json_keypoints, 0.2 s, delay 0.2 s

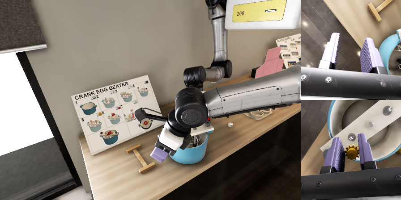R 419 8 169, 33 37 -87, 74 -67 0, 25. L 662 129 209, 33 -37 -87, -75 -67 0, 38. Base. Camera 837 458 555, -40 -81 -44, -87 49 -11
{"right": {"points": [378.8, -36.2, 273.1, 402.1, 23.5, 169.2, 435.7, -7.1, 169.0]}, "left": {"points": [622.2, 174.0, 312.7, 640.6, 109.9, 208.9, 683.8, 148.5, 208.9]}, "base": [0.0, 0.0, 0.000]}

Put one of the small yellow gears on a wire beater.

{"right": {"points": [382.4, -31.6, 269.3, 415.1, 19.5, 165.3, 429.9, 6.1, 165.2]}, "left": {"points": [622.2, 174.0, 312.8, 640.7, 109.9, 208.9, 683.9, 148.5, 208.9]}, "base": [0.2, 0.0, 0.000]}
